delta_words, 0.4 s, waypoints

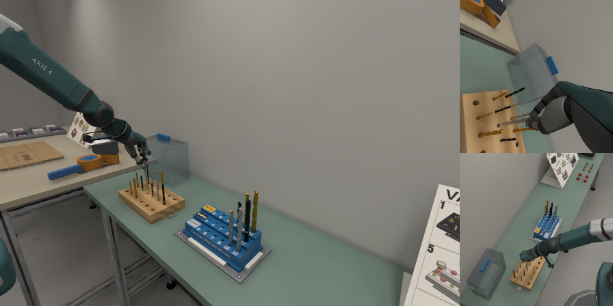R -300 302 736, 27 96 2, 19 -7 98, 0, tips 15 37 125, 16 55 126, 7 45 65. Base. Camera 460, 1 33 94, 100 -2 0

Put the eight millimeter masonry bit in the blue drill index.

R right 37 up 74 near 33 cw 6t501509497i501491497m500500500 B500500500
